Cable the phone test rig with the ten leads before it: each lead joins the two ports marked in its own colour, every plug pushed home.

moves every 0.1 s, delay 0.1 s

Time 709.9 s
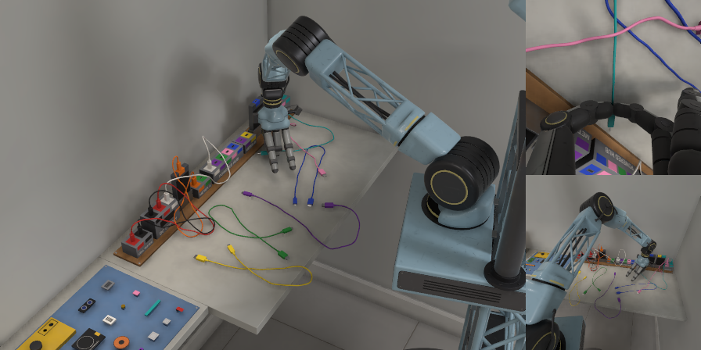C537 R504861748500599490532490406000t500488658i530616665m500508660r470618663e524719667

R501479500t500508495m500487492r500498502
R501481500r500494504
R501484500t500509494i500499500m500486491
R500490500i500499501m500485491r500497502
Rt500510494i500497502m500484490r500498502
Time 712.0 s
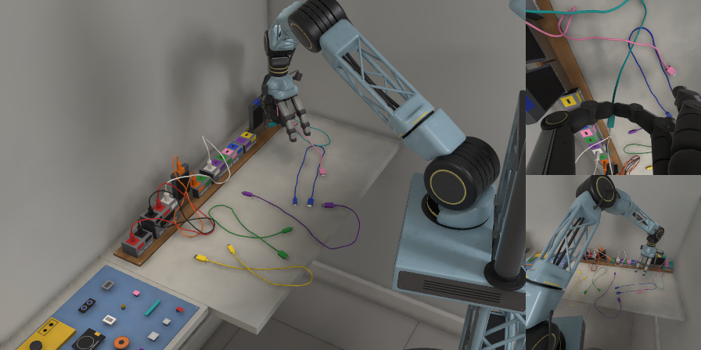C537 R509834755499600490576494435000t500489658i530603672m500508661r470603672e535702667

R510476517504464504500t500518488i500498501m500473480r500498501
R508477517509465505500t500518487i500498501m500472479r500498501
R506478517514467506500
R506479516519469505500t500519486i500498501m500471477r500498501
R505481516522472505500
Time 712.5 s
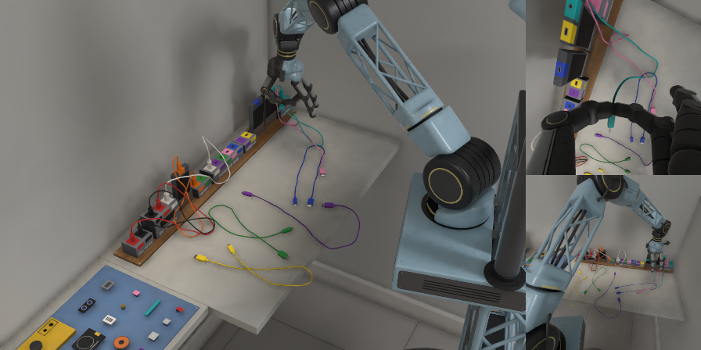C537 R513822765493599507599508492000t500489659i530601673m500508661r470601673e547689667

R504484516525476504500i500498501m500469476r500497501
R504486516527479504500
R502488513526484503500t500520485i500497501m500468475r500498501
R501491512523489503500
R500493511520492502500t500521484i500498501m500467473r500498501
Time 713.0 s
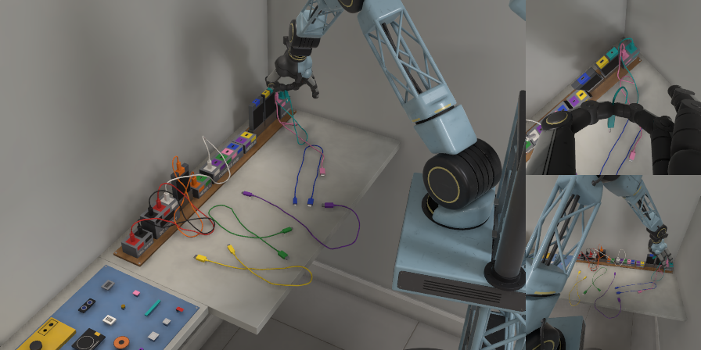C537 R514815773479589541595508530000t500489659i530598675m500508661r470598674e558677663

R501494511520493503500
R500494512522495504500t500522483i500498501m500466472r500497501
R500494513524497505500e531503522
R497495514524497506500e522510523
R495496514524499508500e515517526
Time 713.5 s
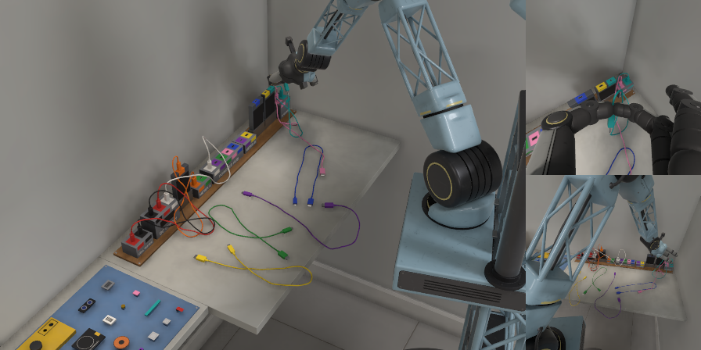C537 R514811781469563571591498542000t500489659i530595676m500508661r470595675e575675672

R496497516525500510500e507524528
R496500516525501511500
R493501518525501511500
R493502519526502512500
R491504520526502512500e475554529
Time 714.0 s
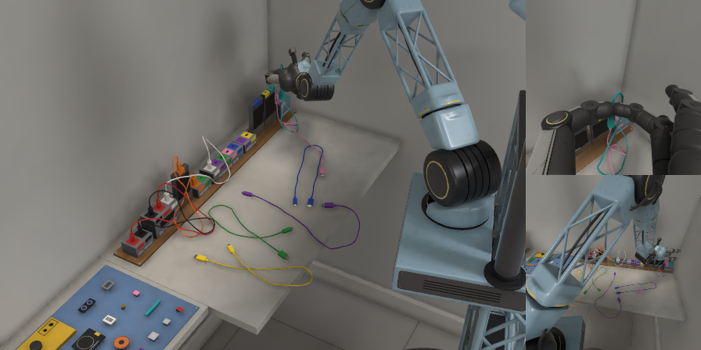C537 R511809790462521590592496539000t500489659i530595676m500508661r470595675e573692686

R488508521524501511500e464559523
R485510522522501509500e466562521
R486512518516501507500e477552517
R489513514508501504500
R492509507503500502500
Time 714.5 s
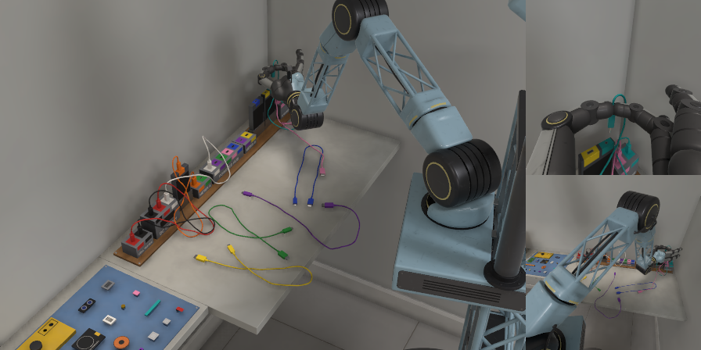C537 R504813800463487592593496537000t500489659i530595676m500508661r470595675e561716695

hold
hold
hold
hold
hold
hold
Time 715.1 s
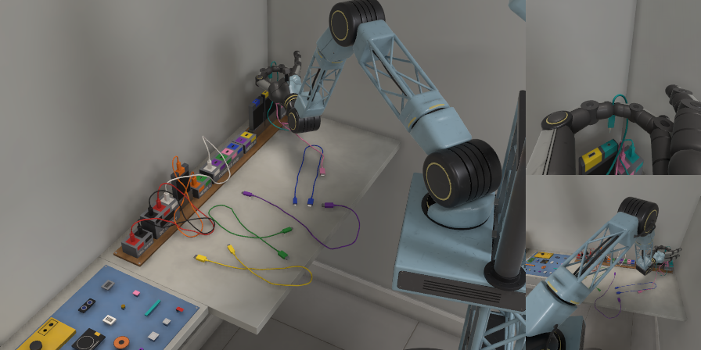C537 R503814801463486592593497537000t500489659i530595676m500508661r470595675e560718696

R501504499499500499500
R501508498497500498500
R501510497497499498500
R501508496497499499500
R500507499498500499500
R499505501
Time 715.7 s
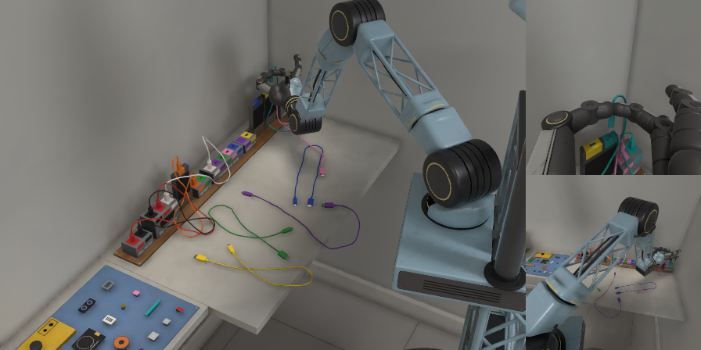C537 R504818799462491592592496538000t500489659i530595676m500508661r470595675e560718696

R499504502
R500503502
R499502503
R499502502
R499502501
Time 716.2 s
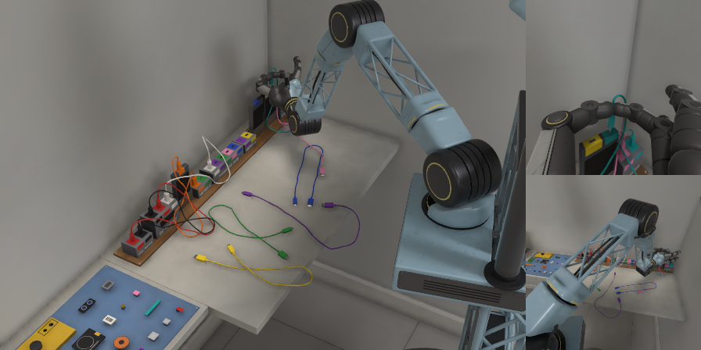C537 R503820801462492592593496538000t500489659i530595676m500508661r470595675e560720697

R500501500
R500501500
R500501500
R500502499
R500502499
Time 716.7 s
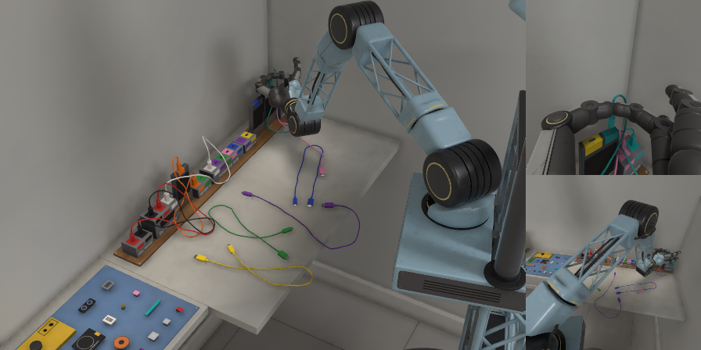C537 R503821801462491592593496538000t500489659i530595676m500508661r470595675e560721697

hold
hold
hold
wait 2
R500503499
R500505499
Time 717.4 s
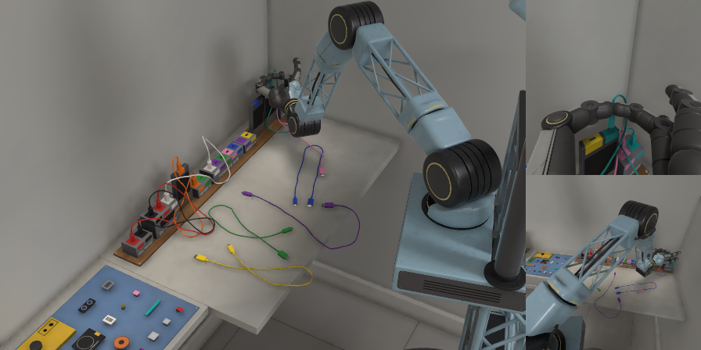C537 R503821801462491592593496538000t500489659i530595676m500508661r470595675e560722697

R500506499
R500506499
R500507498
R500508498
R500509498
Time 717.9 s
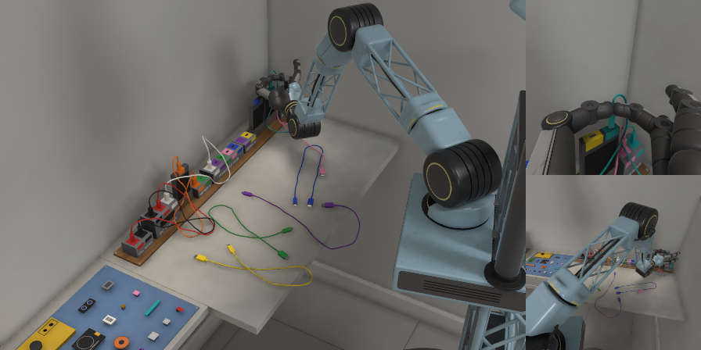C537 R503823800462491592593496538000t500489659i530595676m500508661r470595675e559723698

R500510498
hold
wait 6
R500509498
R500511497
hold
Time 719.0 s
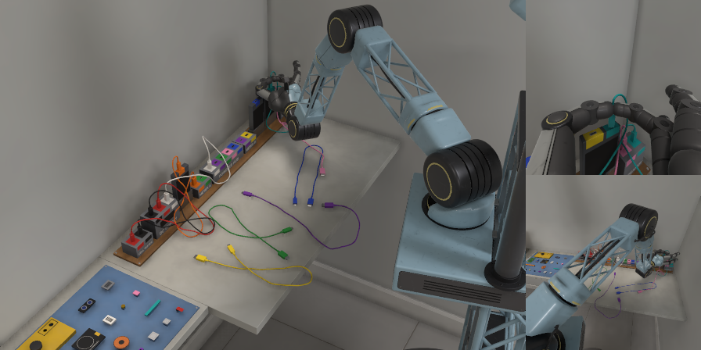C537 R503823800462490592593496537000t500489659i530595676m500508661r470595675e559725698

hold
R500508497
R501505497
R501503498
R500501498
R500500498
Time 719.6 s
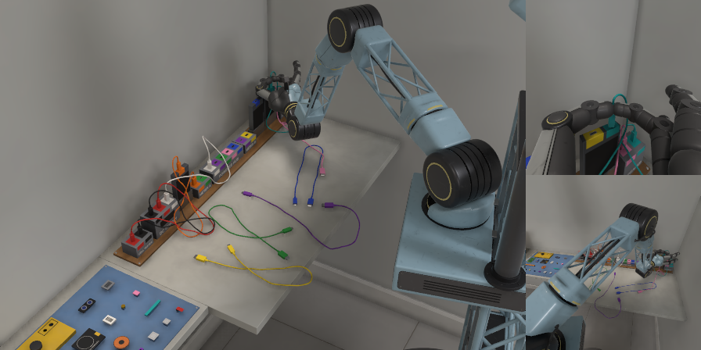C537 R503823800462491592593496538000t500489659i530595676m500508662r470595675e559724698

R500499498
hold
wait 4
R500500499t500520484i500502499m500469474r500502500
Rt500509491i500513493m500483486r500511495
R502500496t500496498i500525485m500502496r500522488
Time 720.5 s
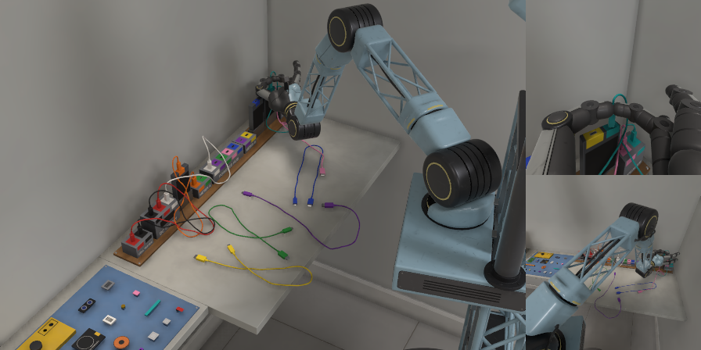C537 R503823800462491592593496538000t500489659i530599674m500508661r470599674e559724698

R504500491t500492500i500521487m500509499r500517490
R506499484t500492499i500515489m500511499r500516489
R507497479t500499500i500508493m500503501r500510492
R507496477498499500500t500499499m500501500r500508493
R507495473495498500500t500498500m500502500
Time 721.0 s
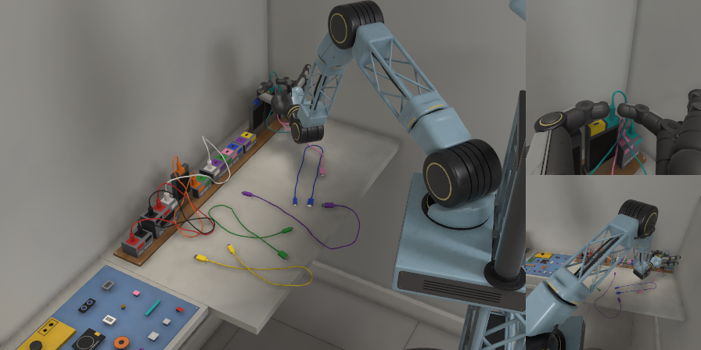C537 R506823792462493592592496538009t500483658i530623658m500515660r470623658e560719696

R509496462487496500500m500503500
R510500451480493500500r500504496
R510503445474493499500
R509507445470493498500
R508508446468495496500r500503497
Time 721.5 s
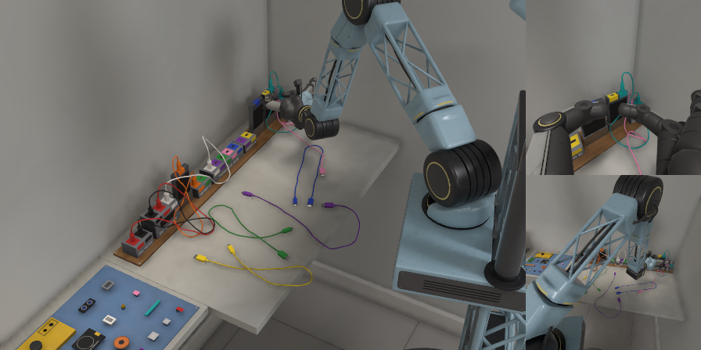C537 R510824768453525585588511545014t500480658i530624657m500518660r470621660e570695687

R508509446467496495500r500503497
R507510447467498493500
R507512449468500491500r500503497
R506512451470502490500
R504512456473503489500
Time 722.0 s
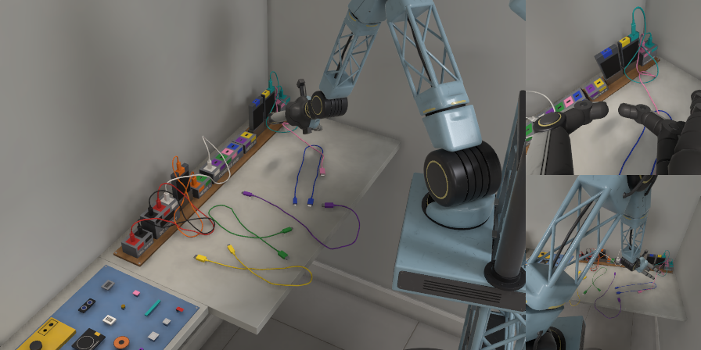C537 R515831740458570557590524536015t500480658i530624657m500518660r470620661e579674673

R503511461476504489500r500503497
R502511464478505489500
R502509469482505490500r500503497
R501508474486504491500r500506494
R501508478488504491500
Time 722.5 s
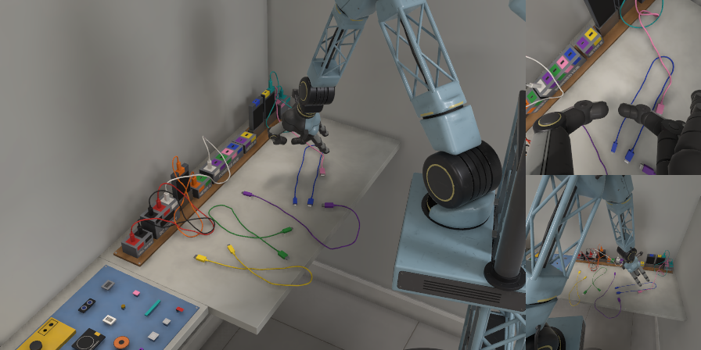C537 R517836722476592532596518521015t500480658i530624657m500518660r470618663e567669659

R501508478489504491500
R500509477489504491500e468505480
R501512473488506489500e468509483
R503515469486507486500e465513484
R502518464486508484500e464518487
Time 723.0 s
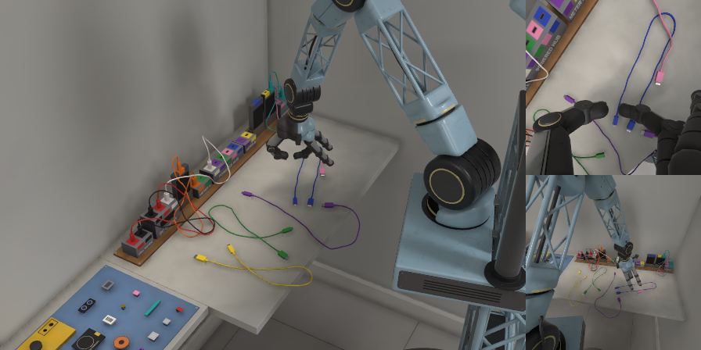C537 R518842708495599513600504509015t500480658i530624657m500518660r470619662e550672649

R502525461487508484500
R503531461489507484500r500503497
R502529472492505489500
R500522485r500506495
R501512496
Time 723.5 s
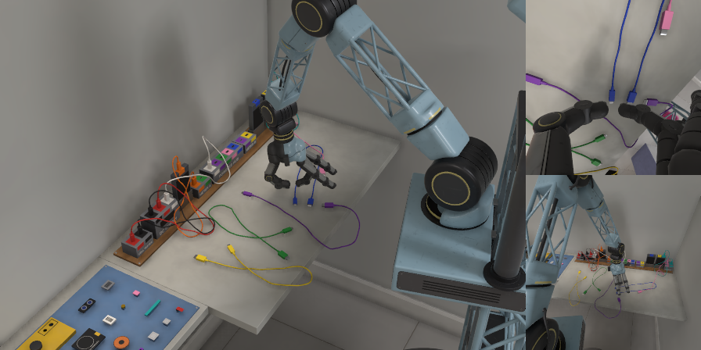C537 R520855692517598497599483500015t500480658i530624657m500518660r470618663e534684646

R500504499500500500500r500508493
Rr500503497
hold
hold
hold
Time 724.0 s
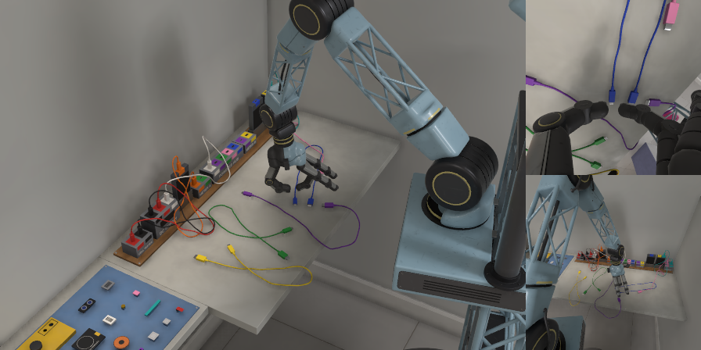C537 R520856691517598496599483500015t500480658i530624657m500518660r470624657e533685646

hold
R501504504
R502508507
R503511509500501500500
R503510509
R503510508
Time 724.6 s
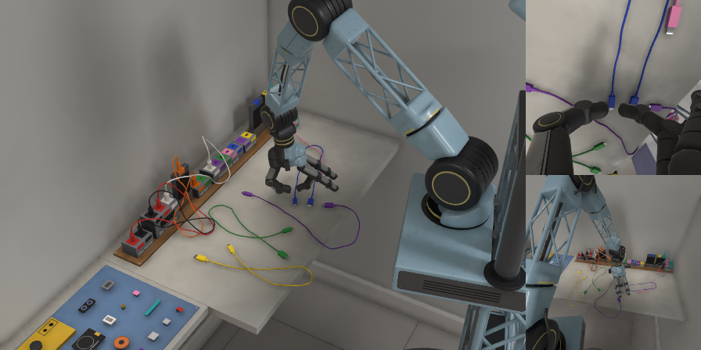C537 R521860694517598496599483499015t500480658i530624657m500518660r470624657e532688649

R502510507
R501510504
R500508502
R500507500500501500500
R500507500
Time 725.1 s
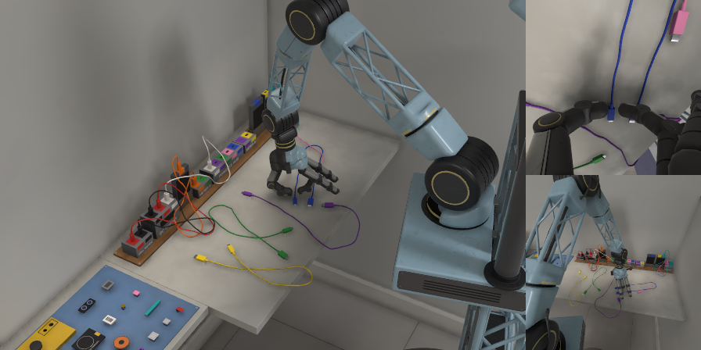C537 R522864697517598496599483499015t500480658i530624657m500518660r470624657e531692652

R500506500500500500500
R500505500
R500503500
R500503500
R501503500
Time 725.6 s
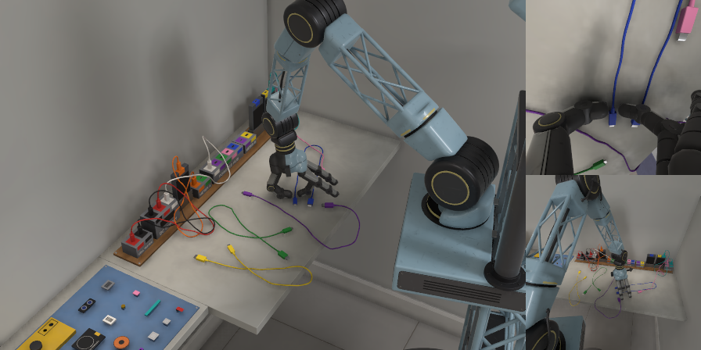C537 R521867697517598496599483498014t500481657i530624657m500518660r470624657e530694653

hold
hold
Rt500499502
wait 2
R501502499
R501501499t500500501m500499500
Rt500504501m500495500
hold
Rt500504501m500495500
Rt500503501m500495500
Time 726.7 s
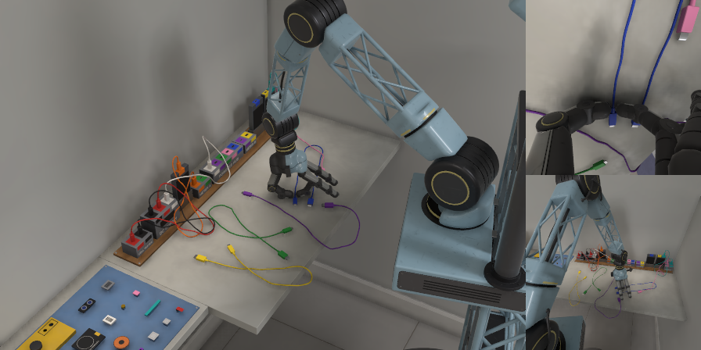C537 R522867697517599496599483498005t500485657i530624657m500513660r470624657e530693653

Rt500503500m500495500
Rt500503500m500495500
Rt500504500
Rt500502499i500500501m500495497r500499501
Rt500509494i500495504m500483488r500494505
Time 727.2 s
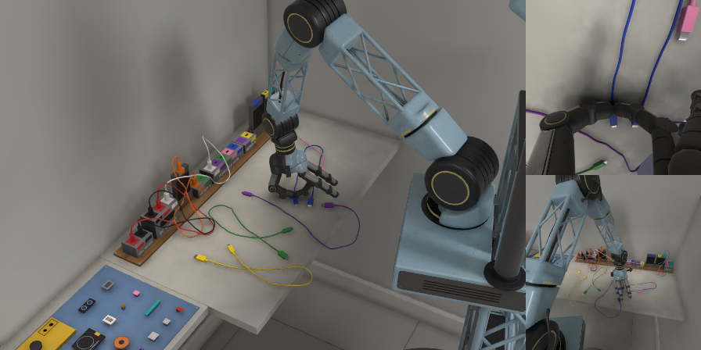C537 R522867696517598496599483498000t500488658i530624657m500509661r470624657e530694653

Rt500517488i500493506m500471478r500493506
R500501500t500520486i500492506m500469475r500492506
Rt500517488i500492506m500472479r500492506
R500498500t500514491i500492506m500476484r500492506
R501495500i500492505m500476483r500492505
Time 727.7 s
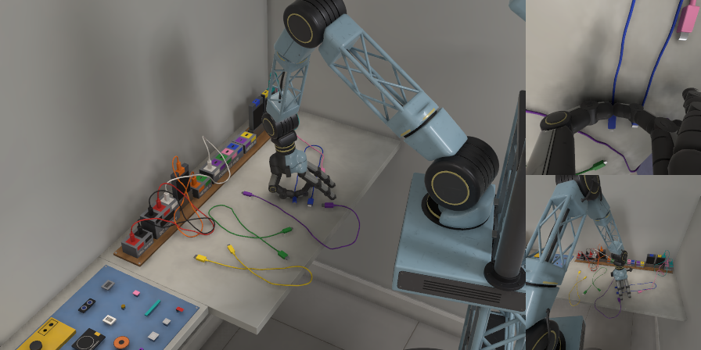C537 R522867696517598496599483498000t500489657i530615665m500508660r470614665e530694653

R501492500i500492505r500492505
R500490500t500512493i500492505m500481487r500492505
R500487500t500510494i500492505m500483489r500492505
R500484500i500492505r500492505
R500481500i500491504r500493503e509486494
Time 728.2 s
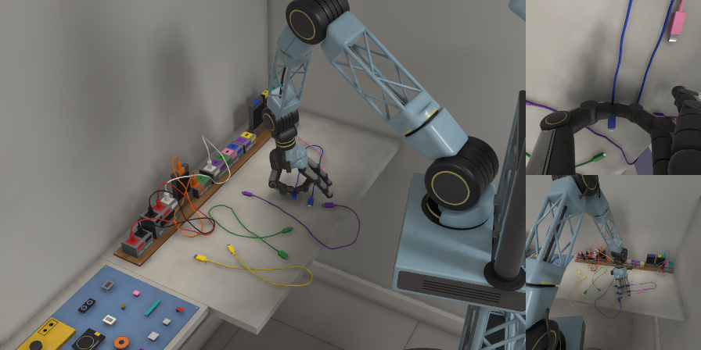C537 R522861696517598496599483498000t500488658i530601673m500508660r470601674e532689650

R500479500
R500480500
R500483500i500499501r500498501
R500490500
hold
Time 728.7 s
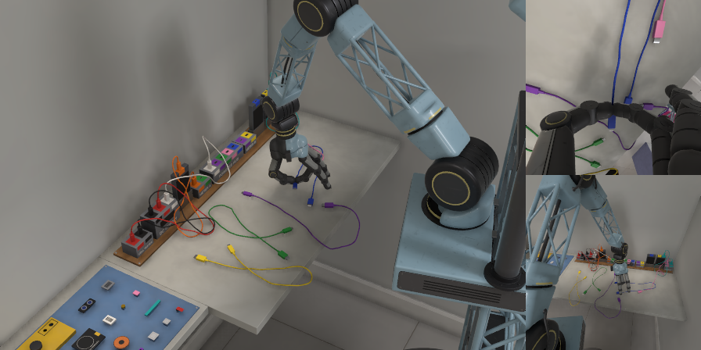C537 R522852697517598496599483498000t500488658i530595676m500508660r470596676e536683647

hold
hold
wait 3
R497490503501499501500
R493479507503496503500
R486471515509489508500
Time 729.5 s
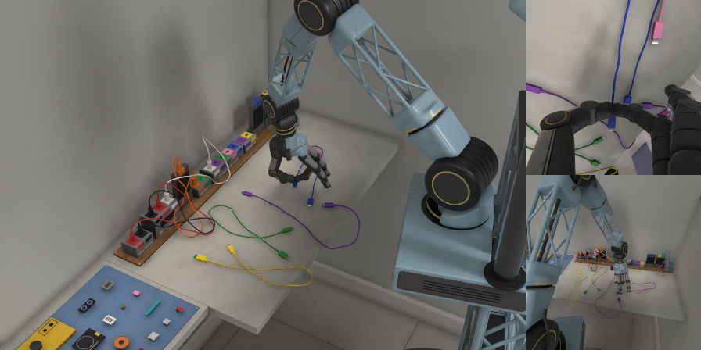C537 R521849698516599497599484499000t500488658i530595677m500508660r470595676e538680645

R481470522516482514500
R478474525519478517500t500511493m500482488
R478479525521478518500t500513491m500479485
R478485526522479518500t500515490m500476482
R479488525522481518500t500518488m500471478
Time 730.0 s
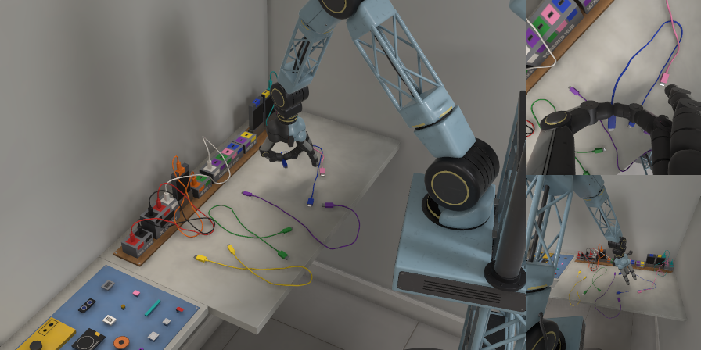C537 R510837710486595527595505531000t500488658i530595677m500508660r470595676e552669645

R480490524522483517500t500520486m500469475e518502525
R480492522522485517500t500521485m500467473
R479496520522487517500
R481497521522490517500
R482499521522492517500e489532533
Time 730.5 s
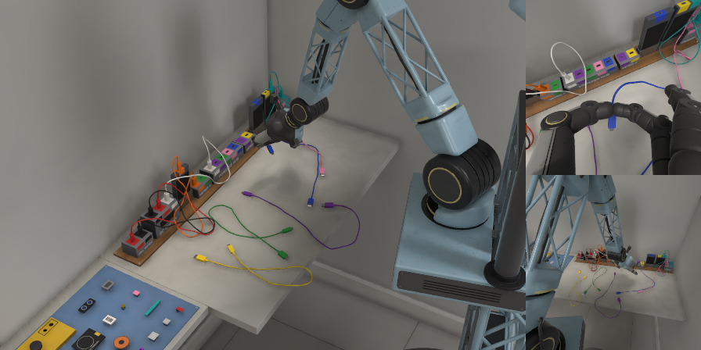C537 R498832722451571551579512560000t500489658i530595677m500508661r470594676e555674657

R480501522522494517500e490540540
R479503524523496517500e483549540
R479504524523498516500
R478506522523500515500
R478508522522502515500
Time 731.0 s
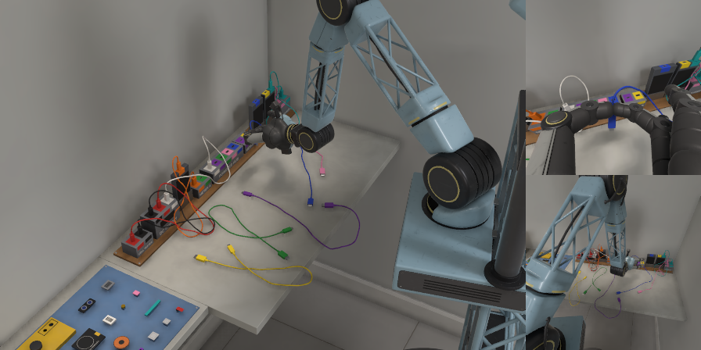C537 R487831734432531566571507570000t500489658i530595677m500508661r470594676e546698674

R477512523520503514500
R474516524518505513500
R474519523516505512500
R479519518511504508500
R486515511
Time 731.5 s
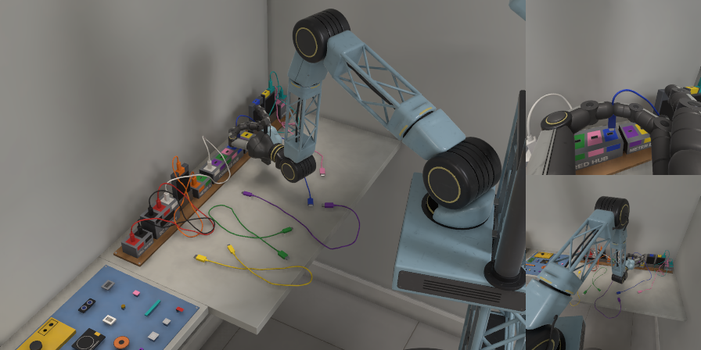C537 R474837746433494574574500567000t500489658i530595677m500508661r470594676e534728682

R493508504
Rt500520485i500499500m500468474r500499500
R500501500t500517488i500496501m500472479r500496501
Rt500514491i500494502m500477484r500493503
Rt500511493m500482488r500495502
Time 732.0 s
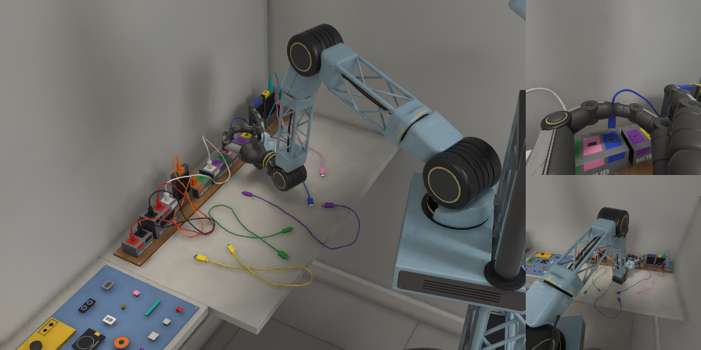C537 R471840748434491575575500566000t500489658i530592677m500507661r470592677e533731682

Ri500499500r500499500
Ri500503499r500503499
Rr500505498
R500500500
Ri500502499
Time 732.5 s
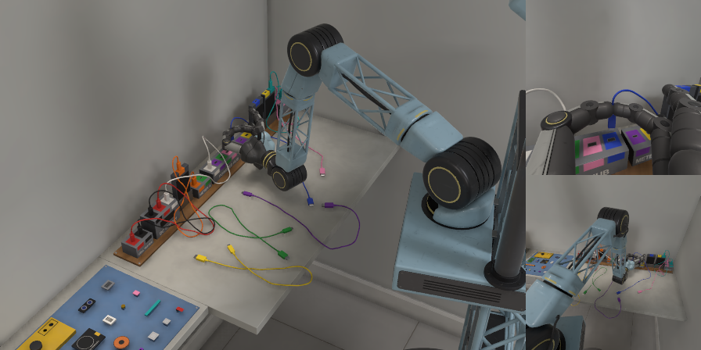C537 R471840748434492575575500566000t500489658i530592677m500507661r470592677e533731682

hold
R500501499
R502503498500499500500
R503505497501498499500
R504506497501498499500
R502507497
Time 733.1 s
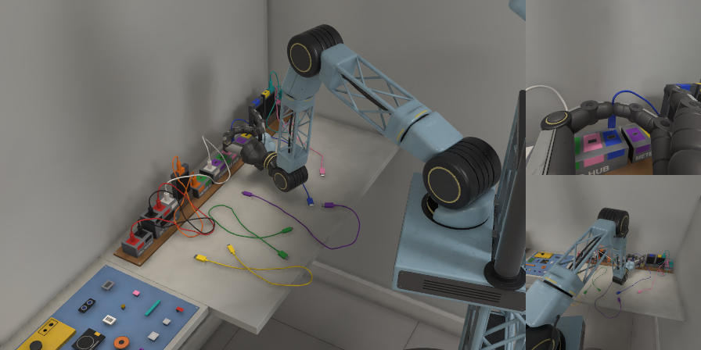C537 R472842747433491574574499567000t500489658i530593677m500507661r470593677e533733683

R501506499
R499505501
R498504502
R498503502
R498502502
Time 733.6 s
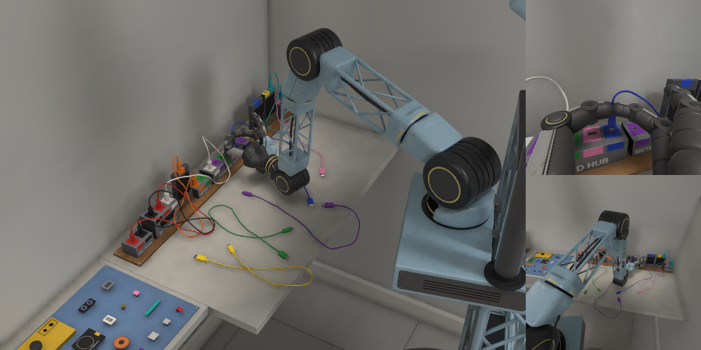C537 R472845747432491573573499568000t500489658i530593677m500507661r470593677e532736683

R498502502
hold
R500501500
R501501499
R501502499
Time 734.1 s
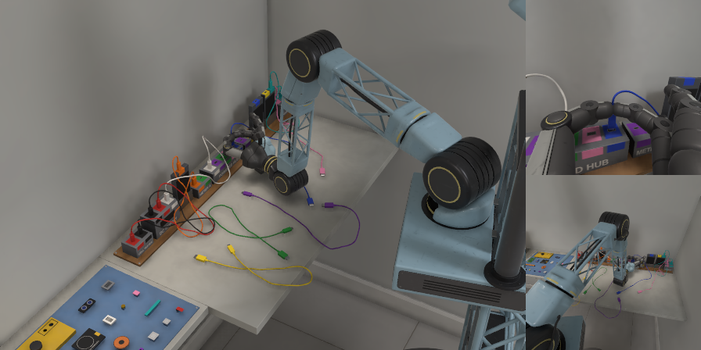C537 R471846748432491573573499568000t500489658i530593677m500507661r470593677e532736683

hold
R500500500
hold
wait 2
R501500498t500509494i500501500m500484490r500501500
R502501497t500507496m500488493
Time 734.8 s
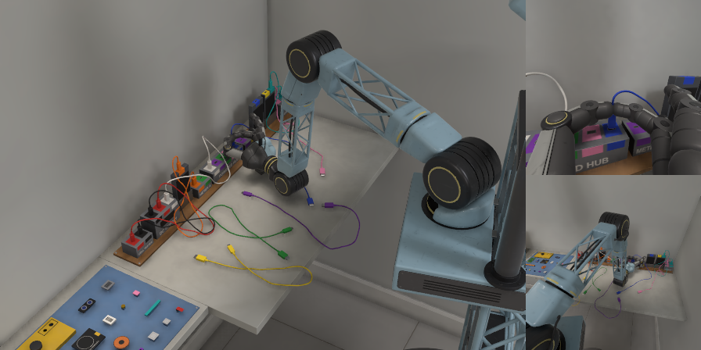C537 R472846748432491573573499568000t500489658i530593677m500507661r470593677e532737683

R501501497500506500500t500506497m500490495
R500500498500512500500t500505497m500492495
R499500498500515500500t500504497i500501499m500493496r500501499
R499500498500516500500i500503498r500503498
R499500499500516500500i500505498m500494496r500505497
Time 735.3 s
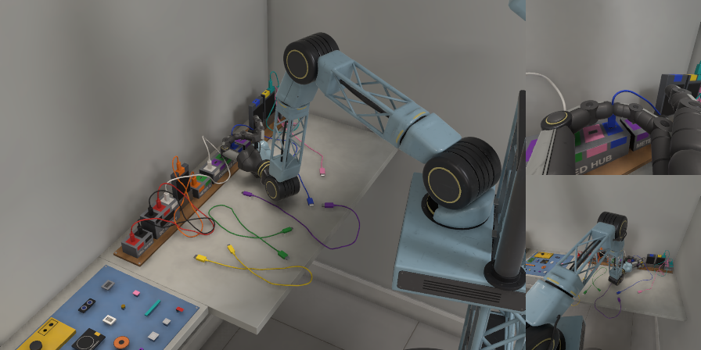C537 R472846747447491585585499553000t500488659i530595676m500507661r470595676e530738681

R498500499500516500500t500504498i500506497r500506497
R498500499500516500500t500503498i500506497m500495497r500507497
R498500498500515500500i500507496r500508496
R499499498500510500500i500507496r500507496
Ri500506497r500506497
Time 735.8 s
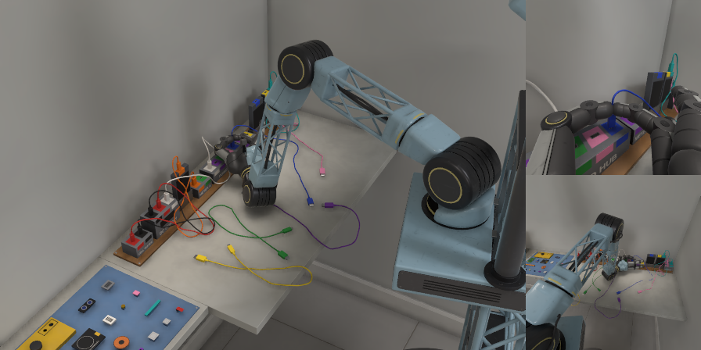C537 R472846747470491595596499530000t500488659i530605671m500507661r470605671e526741679

Ri500505497r500505497
R500500500i500504498r500504498
Ri500503498m500496498r500503498
R500500500i500503498r500503498
Rr500502498
Ri500502498r500502498
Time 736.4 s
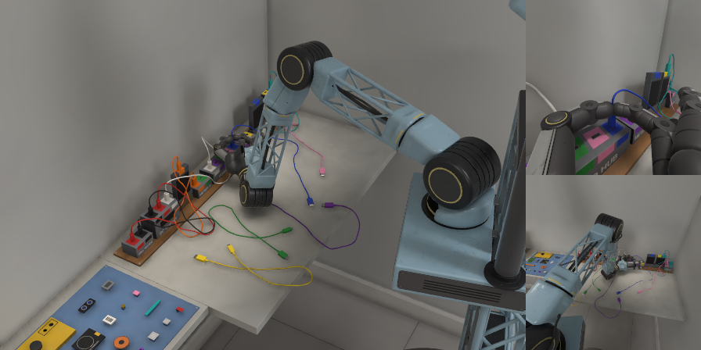C537 R472846747471491595596499529000t500488659i530612667m500507661r470612667e526741679

Ri500502498
Rr500502499
Ri500502499m500495497r500502499
Rt500506496i500500501m500490494r500499501
Rt500510494i500495504m500485490r500494504
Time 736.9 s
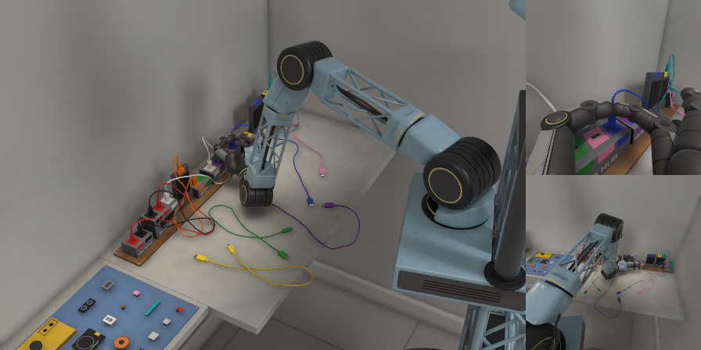C537 R472846747471491595596499529000t500488659i530615665m500507661r470615665e526741679

R500499500t500511493i500492505m500483489r500492505
R500497500i500493505m500482488r500492505
R500493500t500511493i500492505r500492505
R500491499i500492504r500492505
R500489499i500496502r500492504
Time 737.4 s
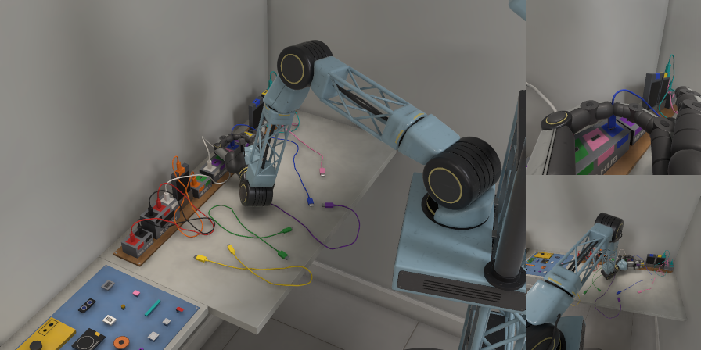C537 R472845747471491595596499529000t500488659i530605672m500507661r470604672e527739679

R500490500i500496502r500494503
R500493501i500495503r500495502
hold
hold
hold
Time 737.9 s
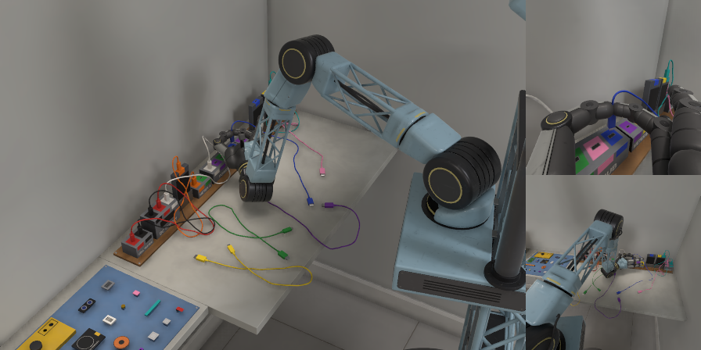C537 R472841747471491595596499529000t500488659i530597676m500507661r470596676e527736678

hold
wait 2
R507491502500498500500e503489499
R515481506501495500500
R524467519502489501500t500512492i500500499m500481487r500499501
R529461531502484501500
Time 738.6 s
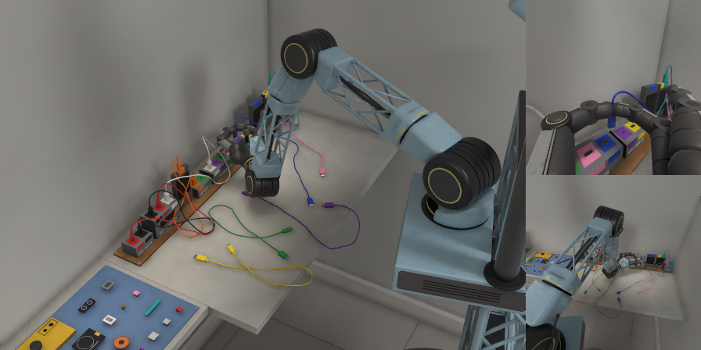C537 R477834750464490593593499536000t500488659i530596676m500507661r470596676e531728679

R532460542502481501500
R531463546502482500500t500514490i500499500m500478484r500499500
R527471549501487501500t500516489m500475481
R522479547501493501500t500518487m500472478
R512490536500497501500t500519486m500470476
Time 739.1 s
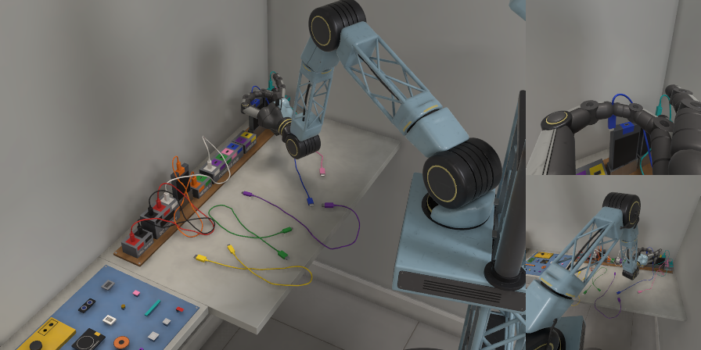C537 R490817773442487580581499558000t500489658i530595676m500507661r470594676e549715688

R502499523500499501500t500520486i500501500r500501499
R498502511m500469475r500502499
Rt500518488i500499500m500472479r500501500
Rt500515490i500495502m500476483r500496502
Rt500511492i500495502m500481487r500494502
